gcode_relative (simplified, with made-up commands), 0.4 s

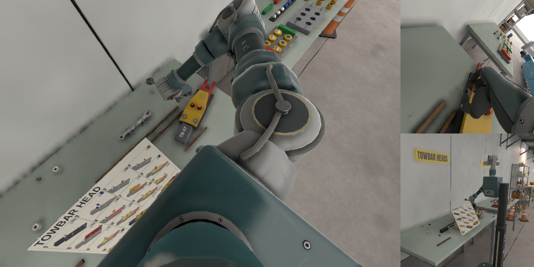R 466 -334 76, -1 0 -100, 25 -97 0, 9, tips 18 30 107, 18 63 108, 6 45 64, -10 42 58, -22 42 53. Base. Head -49 69. Camera 90 -47 733, 23 -27 -93, -76 -65 0

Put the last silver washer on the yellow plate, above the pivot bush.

G91 G1 X-49.5 Y-70.8 Z8.7 A-0.4 B-0.2 C-12.4 S0.0
